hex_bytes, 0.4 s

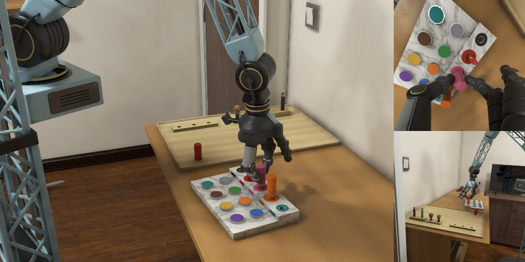R 144 608 1094, 6 100 8, 59 -10 80, 20, tips 0 -21 174, 30 99 175, 0 22 177, -30 99 175. Camera 690, -2 41 91, 100 4 0

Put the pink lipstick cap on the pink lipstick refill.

800801800800800800B1E80074C81D80090974E80089380F80090974E
